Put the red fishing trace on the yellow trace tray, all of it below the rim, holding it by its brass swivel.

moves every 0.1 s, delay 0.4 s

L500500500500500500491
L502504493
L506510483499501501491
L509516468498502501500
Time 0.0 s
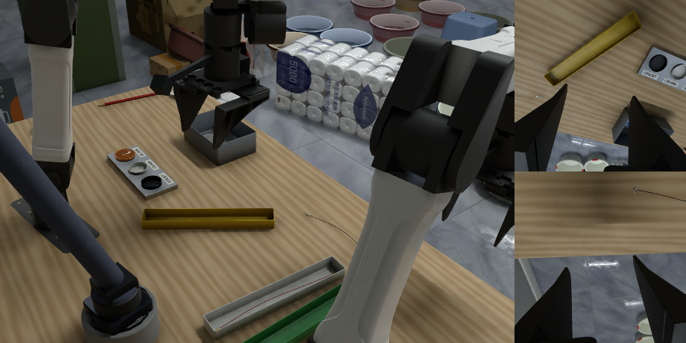C534 R574625400499600500427499568075 L477613440501600499427502569075

L512521452498503501492
L514524438497504501500
L517523429497504500491
L520522423497503498500
L522521419496503498491
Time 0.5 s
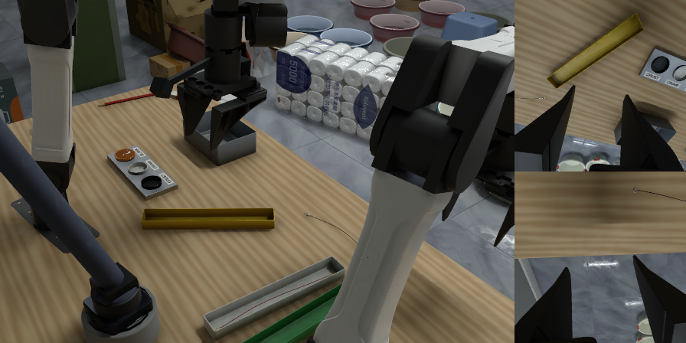C534 R574625400499600500427499568075 L478614437501600498429502570050

L523522417496503498500
L525523416496502498492
L526523415496502498500
L523523415496502498491
L519524420496503498500
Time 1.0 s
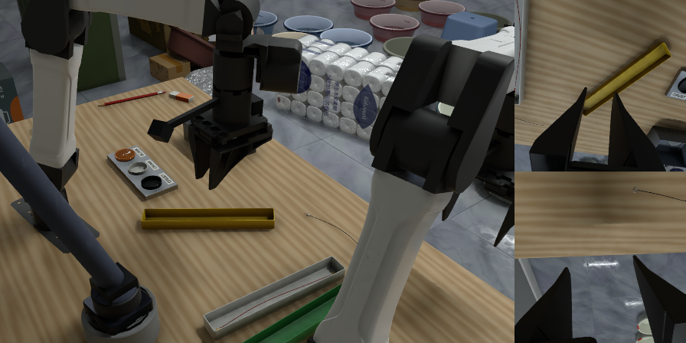C534 R574625400499600500427499568075 L481621415500600497436502577032

L515526428496503499500
L509531441497502500500
L504537456498501501500
L501540470498501501500
L500538482499502501500
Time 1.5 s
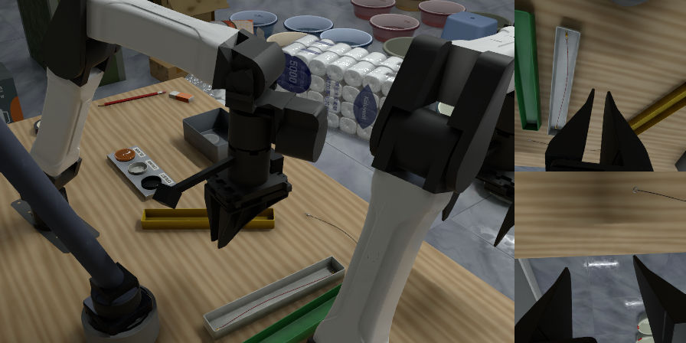C534 R574625400499600500427499568075 L488628388501600495442504581015

L499533490
hold
hold
L499512495499501501500
hold
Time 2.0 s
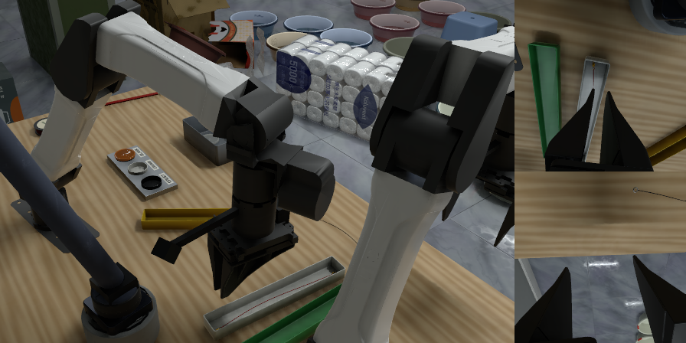C534 R574625400499600500427499568075 L488638376500600494445505583015

L498509493498500501500
L497509488497500499500
L495516485496499499500
L493525484497499500500
L492530485
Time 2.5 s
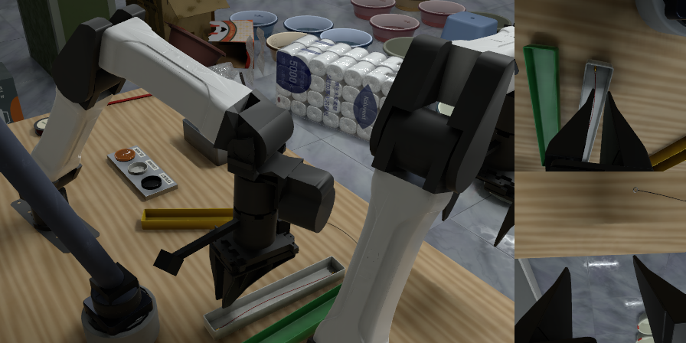C534 R574625400499600500427499568075 L489641375501600494445505583015

L494531486
L496530489
L497528491
L498524492
hold
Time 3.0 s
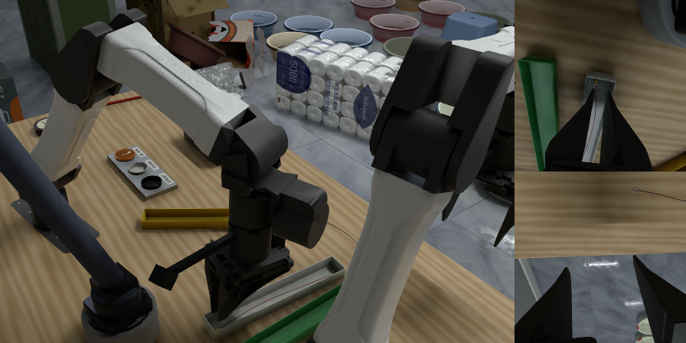C534 R574625400499600500427499568075 L487646373501600493445506583015

L498515494
hold
L498515494499499502485
hold
hold
hold
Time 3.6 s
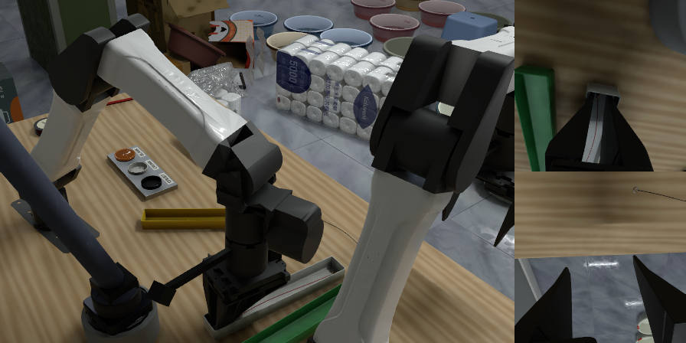C534 R574625400499600500427499568075 L486651372502600492445508583015

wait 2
L501494498499500500500
L505474500499501498500
L506453503498501497500
L509433506496502495500
L512417508494502492500
L512407513492503490500
L510403516492503489500
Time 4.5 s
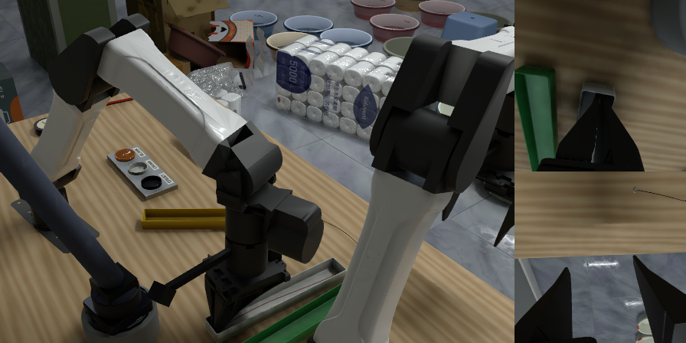C534 R574625400499600500427499568075 L487651372502600492445508583003

L507405517492504489500
L503408516492505489500
L500410515491505488500
L500412517490505487500
L500415522490505486500
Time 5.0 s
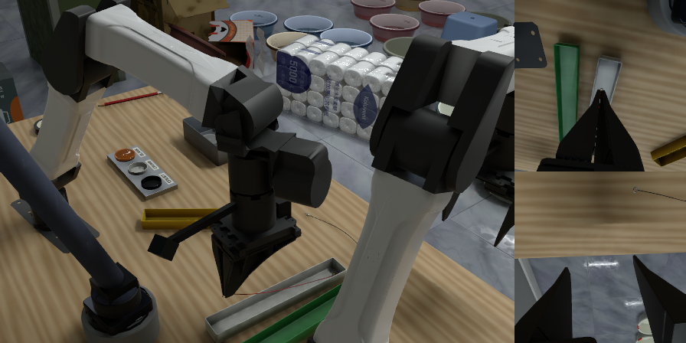C534 R574625400499600500427499568075 L492630373511598487446517583003

L499428534491505487500
L498445546492505488500
L495466557494505491500
L494481563496505494500
L493493564498506495500
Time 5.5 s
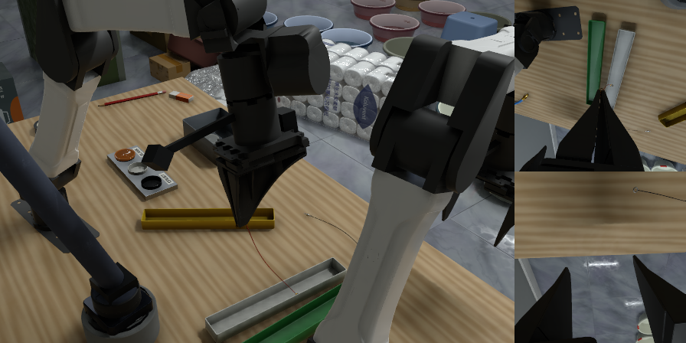C534 R574625400499600500427499568075 L497602377526594477453533582003

L495497562498507495500
L494499561
L490499563
L488497564497507495500
L486495564497508495500
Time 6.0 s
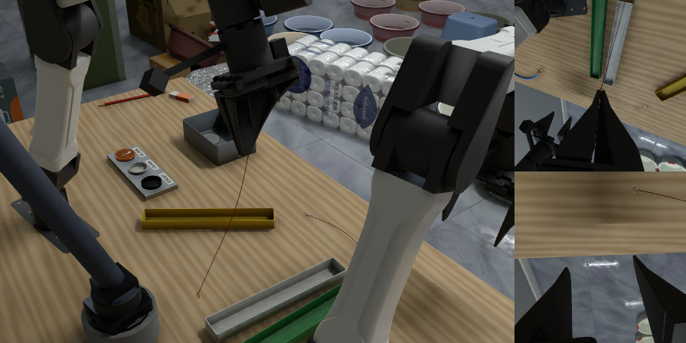C534 R574625400499600500427499568075 L497589395535589472456542579003

L491495563497508494500
L494497560497509494500
L494498550
L495498538498508496500
L497498522
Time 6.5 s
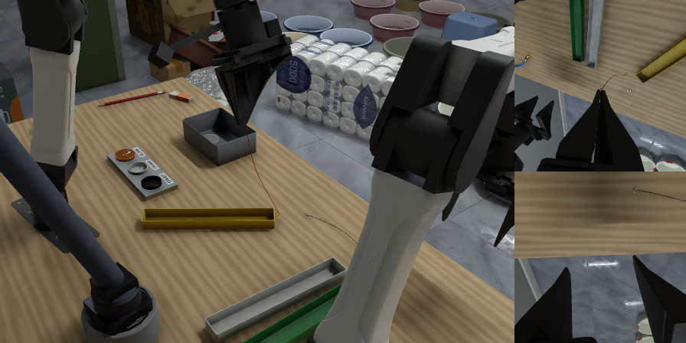C534 R574625400499600500427499568075 L496591418537588471458544579003

hold
L499499502
hold
hold
hold
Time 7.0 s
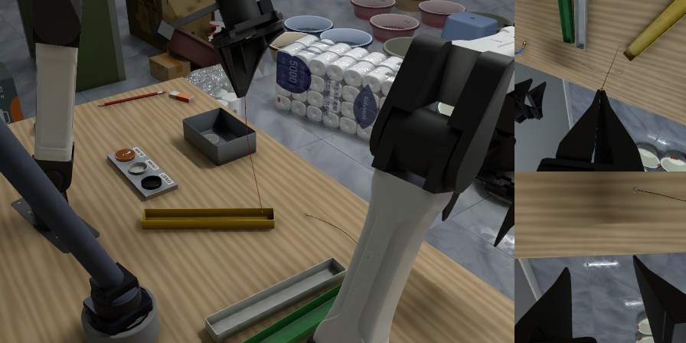C534 R574625400499600500427499568075 L495590437541586469463546580003

hold
hold
hold
hold
hold
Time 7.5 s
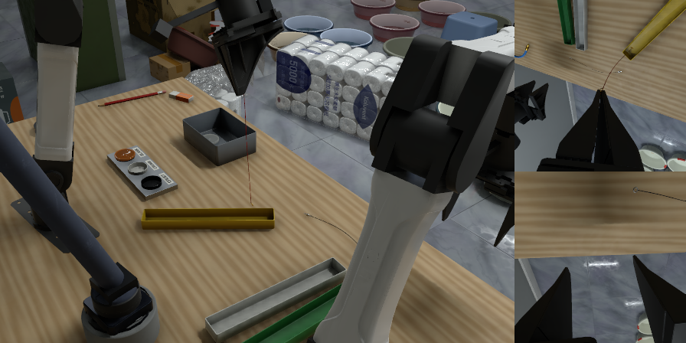C534 R574625400499600500427499568075 L494590438541585468466547581003

hold
hold
hold
hold
hold
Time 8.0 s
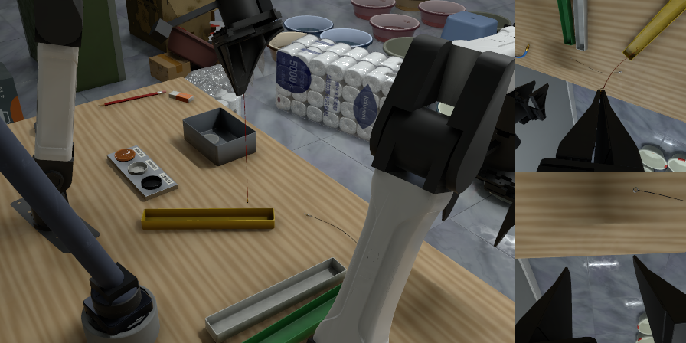C534 R574625400499600500427499568075 L494590438541585468466547581003

hold
hold
hold
hold
hold
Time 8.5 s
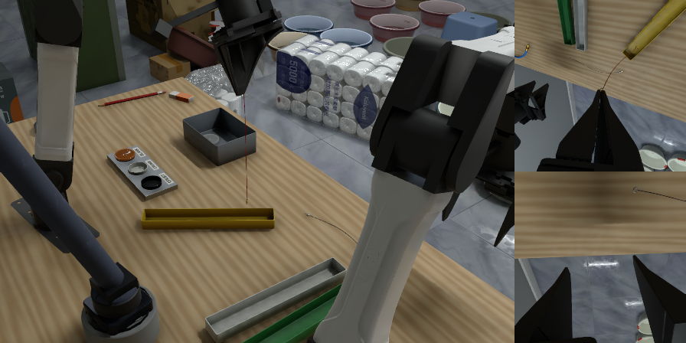C534 R574625400499600500427499568075 L494590438541585468466547581003

hold
hold
hold
hold
hold
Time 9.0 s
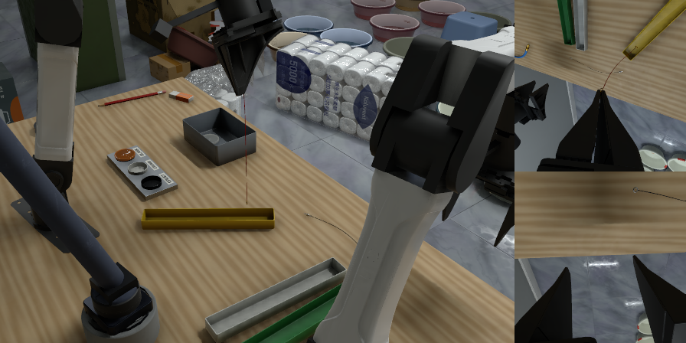C534 R574625400499600500427499568075 L494590438541585468466547581003

hold
hold
hold
hold
hold
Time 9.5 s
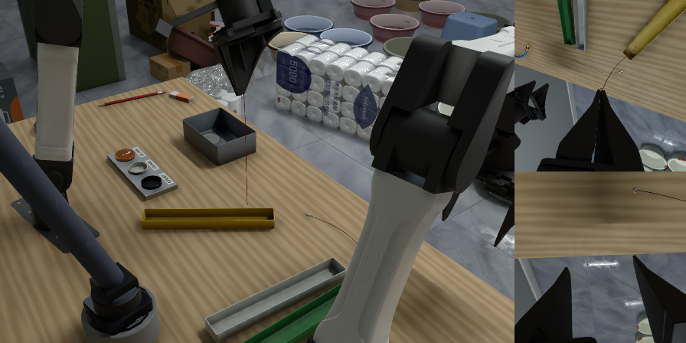C534 R574625400499600500427499568075 L494590438541585468466547581003

hold
hold
hold
hold
hold
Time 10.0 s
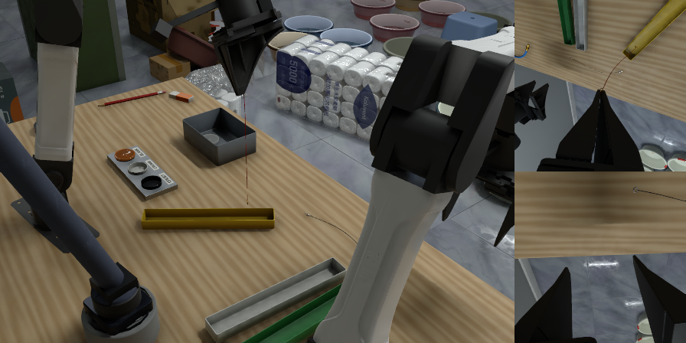C534 R574625400499600500427499568075 L494590438541585468466547581003

hold
L506508498498501501500
L510516497498501502500
L512521496498501501500
L512526496499501500500
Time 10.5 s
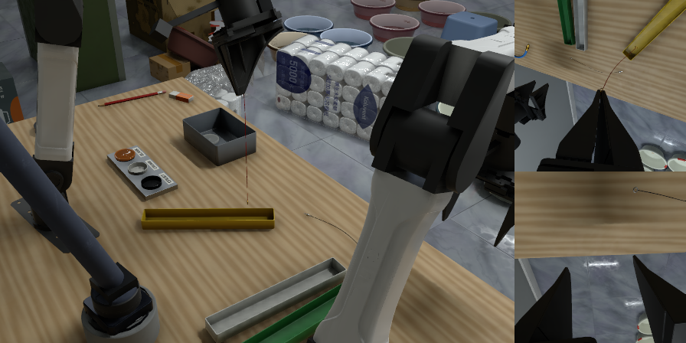C534 R574625400499600500427499568075 L494590438541585468466547581003

L507530498501502500500
L499531499504504500500
L480528497507507502500
L461524496510511504500
L448522497514513505500
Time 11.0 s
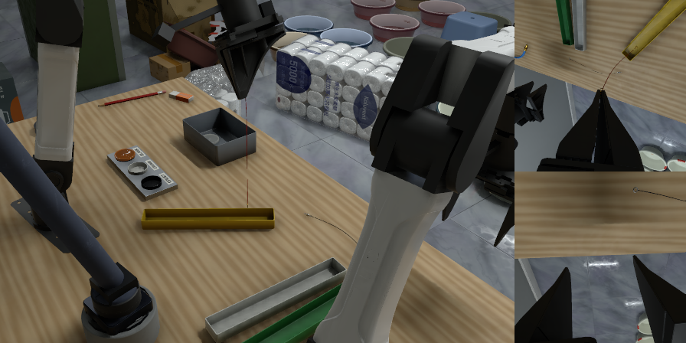C534 R574625400499600500427499568075 L495593438540586467466547581003

L441525498516515505500
L439535499517516506500
L438546500518517508500
L443555500519517508500
L450560501520517508500
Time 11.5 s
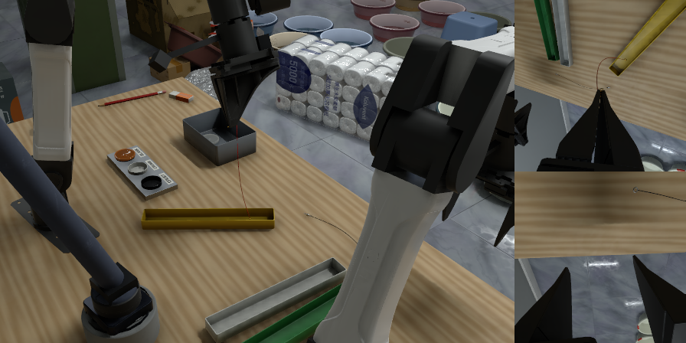C534 R574625400499600500427499568075 L489604436531589468467542585003

L458563501520517506500
L464564502520515505500
L472563503518513504500
L480560504516511503500
L490556505513508501500
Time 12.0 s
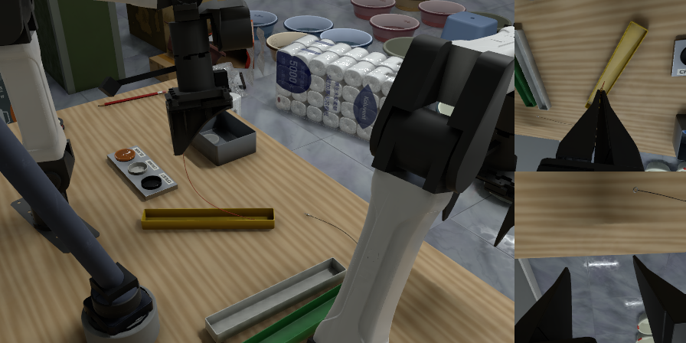C534 R574625400499600500427499568075 L467618433515596478478525594003

L498551505511507499500
L504546504
L506541503506503498500
L506534502
L506528502
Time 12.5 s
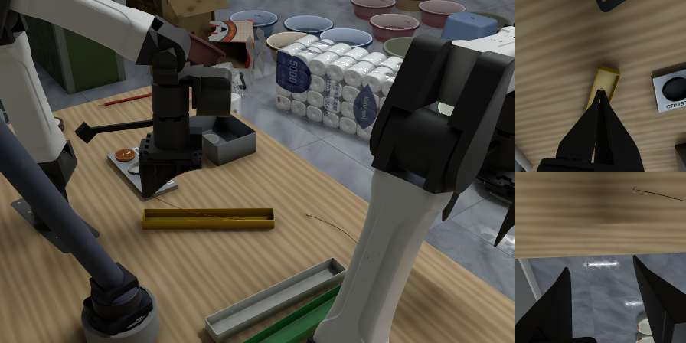C534 R574625400499600500427499568075 L453638432501600493492507599003

L505525502
hold
hold
hold
L509505501502502496500
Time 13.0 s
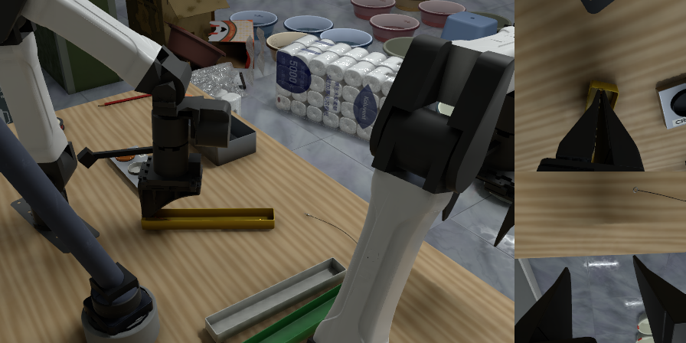C534 R574625400499600500427499568075 L452648432499600498496502600003

L513489500502503494500
L518489502502502494500
L522494503
L518502503501501495500
L509513504501500498500
L501522504
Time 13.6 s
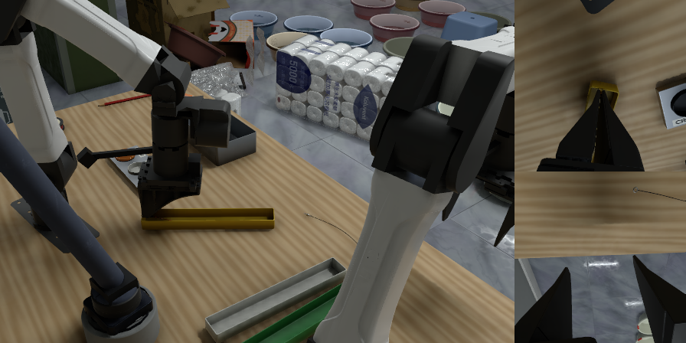C534 R574625400499600500427499568075 L452648432500600498496502600003

L497526504
L495523505502500502500
hold
L501510504
L502506504501501499500
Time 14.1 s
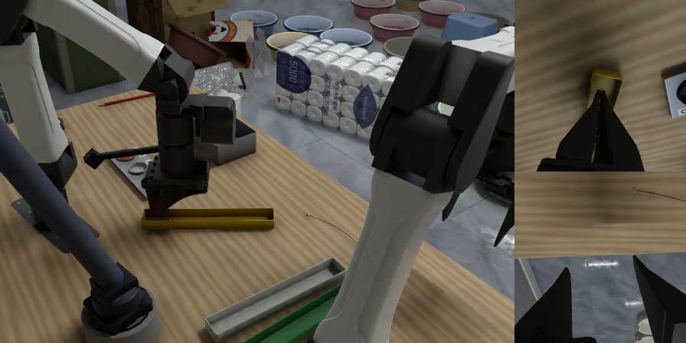C534 R574625400499600500427499568075 L456648432504600498496502600003

hold
hold
L502506504501501499510
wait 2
L502506503
hold
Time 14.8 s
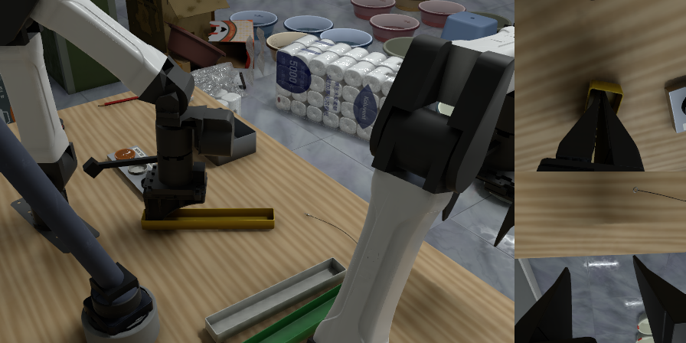C534 R574625400499600500427499568075 L454652432501600499496501600003

hold
L504494503501500498500
L506482504501500497500
L506469504
L507456504501500496500
L508445504
L504441503
L498441503
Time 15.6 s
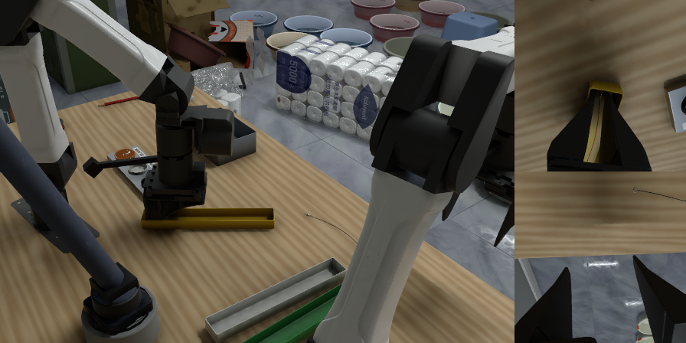C534 R574625400499600500427499568075 L454652433501600499496501600013

L494442503501501503540
L491451503502501505540
L490462503502501506540
L489475503502501505536
L489486504502500505500
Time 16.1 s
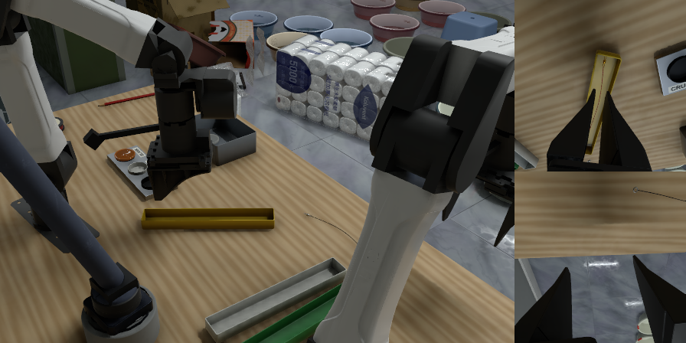C534 R574625400499600500427499568075 L459636433508600498496502600013

hold
hold
L499495503
hold
hold
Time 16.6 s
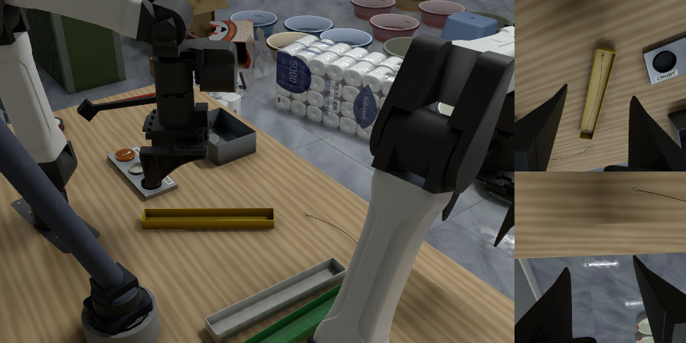C534 R574625400499600500427499568075 L457625433504600499496502600075

hold
hold
hold
hold
hold
